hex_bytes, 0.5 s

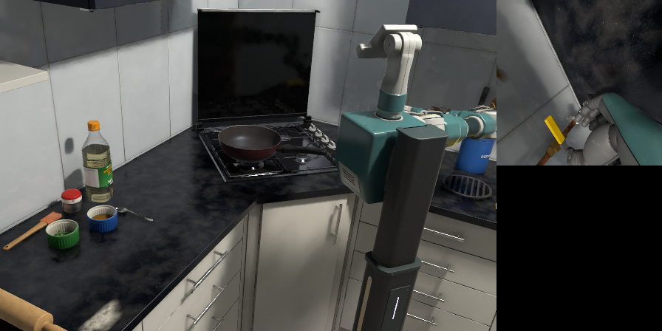R 680 690 1937, 0 -12 99, 25 96 11, 42, tips 15 19 125, 21 75 125, 4 75 125, -12 76 122, -28 78 109. Base. Camera 1751, 2 45 89, 100 -6 0

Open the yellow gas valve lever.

8FF8749DF87384691E8FA800800800800800800800800800800800800800800800800800800
